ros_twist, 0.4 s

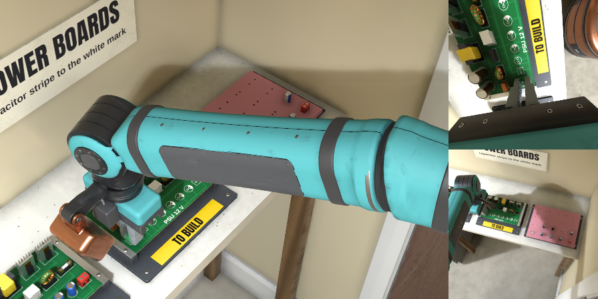R 699 204 29, 1 -8 -100, -99 -13 0, 9. Camera 173 539 873, 48 -48 -73, -68 -73 3

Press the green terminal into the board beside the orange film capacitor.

twist: {linear: {x: -0.001, y: -0.001, z: -0.034}, angular: {x: 0.00, y: 0.00, z: 0.00}}
gripper: {position: 0.000}
